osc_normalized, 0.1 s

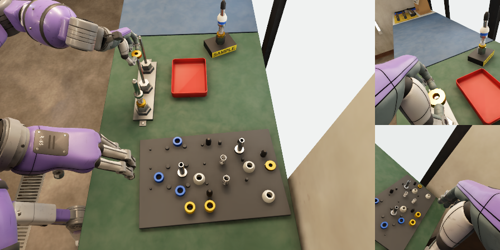R 417 -46 381, 0 0 -100, 100 0 0, 96, tips 15 -12 123, 21 106 124, 4 106 125, -13 107 122. L 492 408 176, 36 -10 -93, -26 -96 0, 16, tips 17 -24 106, 17 -67 108, 6 -44 67, -10 -41 60. Base. Camera 559 -249 806, 6 51 -86, 98 -18 -4

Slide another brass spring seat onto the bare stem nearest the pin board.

[0.000, 0.000, 0.000, 0.000, 0.000, 0.000, -1.00, 0.000, 0.000, 0.000, 0.000, 0.000, 0.000, 0.000, 0.000, 0.000, 0.000, 0.000, 0.000, 0.002, 0.000, -0.032, 0.000, 0.000, 0.000, 0.73, 0.000, 0.000, 0.000, 0.000, 0.000, 0.000, 0.000, 0.000, 0.000, 0.000, 0.000, 0.000, 0.000, 0.000, 0.000]
